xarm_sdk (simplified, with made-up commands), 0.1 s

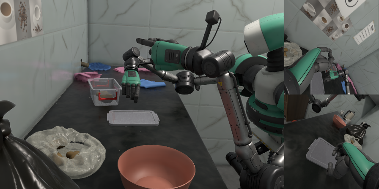R 610 -128 48, -1 14 -99, 1 99 14, 15, tips 17 26 106, 17 68 108, 6 43 75, -10 40 66, -21 39 60. L 567 117 316, 2 -100 -5, -100 -1 -2, 0, tips 32 -78 94, 29 -110 121, 5 -41 64, -10 -38 59, -22 -38 54. Camera 693 871 412, -11 -95 -31, -99 9 6
right.set_servo_cartesian([610.5, -127.7, 48.1, 171.9, -0.4, 179.6])
right.set_gripper_position(131)
right.move_thumb(17.0, 25.9, 106.5)
right.move_index(17.5, 68.0, 107.7)
right.move_middle(6.0, 43.4, 74.5)
right.move_ring(-10.1, 40.0, 66.4)
right.move_little(-21.4, 39.0, 59.6)
left.set_servo_cartesian([566.9, 117.2, 316.2, -161.7, -87.2, -107.4])
left.set_gripper_position(0)
left.move_thumb(32.3, -77.8, 94.4)
left.move_index(28.9, -110.0, 121.2)
left.move_middle(5.2, -40.5, 63.6)
left.move_ring(-10.1, -37.6, 58.8)
left.move_little(-22.3, -37.7, 54.2)

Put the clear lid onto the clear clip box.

right.set_servo_cartesian([614.0, -130.8, 43.6, 173.3, 0.0, 180.6])
right.set_gripper_position(130)
right.move_thumb(17.6, 26.1, 106.1)
right.move_index(17.5, 68.1, 107.8)
right.move_middle(5.9, 43.4, 74.6)
right.move_ring(-10.2, 40.1, 66.5)
right.move_little(-20.6, 39.0, 59.7)
left.set_servo_cartesian([566.7, 117.2, 316.3, -160.8, -87.2, -108.3])
left.move_thumb(32.2, -77.7, 94.4)
left.move_index(28.4, -110.4, 121.6)
left.move_middle(5.2, -40.6, 63.5)
left.move_ring(-9.4, -37.9, 58.9)
left.move_little(-22.2, -37.7, 54.1)
